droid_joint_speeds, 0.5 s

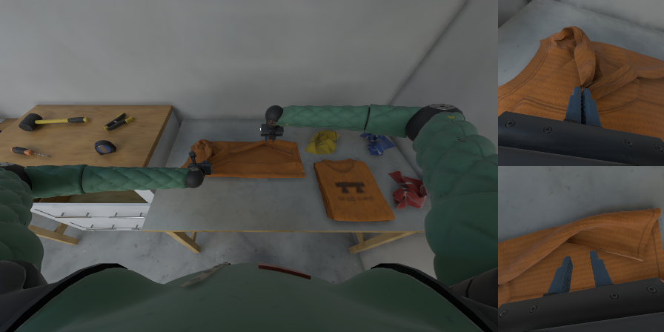R joints 77 37 -99 99 -119 69 -110, 813 -115 897, 26 -1 -96, 0 -100 1, 30. L joints 59 55 -102 120 -8 -65 100, 693 238 842, 83 0 -56, 0 -100 0, 4. Torso joints 803. Base. Head 0 53. Camera 139 2 1554, 60 0 -80, 0 -100 0

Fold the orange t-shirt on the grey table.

[-0.01, -0.03, -0.01, 0.02, -0.15, -0.03, 0.11, 0.72, 0.00, 0.01, 0.00, 0.01, 0.00, 0.00, 0.00, 0.95, 0.000, 0.000, 0.000, 0.000, 0.00, 0.00]
